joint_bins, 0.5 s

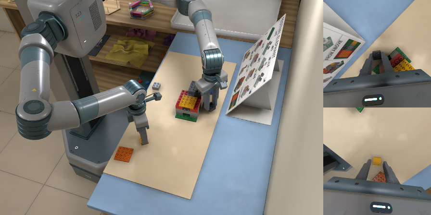R joints 97 55 -112 119 -95 74 23, 514 -298 49, 0 0 -100, 67 -75 0, 46. L joints 87 3 -97 61 90 -82 27, 708 -39 46, 0 0 -100, -52 -85 0, 30. Torso joints 647. Camera 1011 -942 1142, -34 56 -76, 90 43 -8

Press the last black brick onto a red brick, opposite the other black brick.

131 129 129 129 131 130 127 92 156 138 136 160 146 109 177 0 121
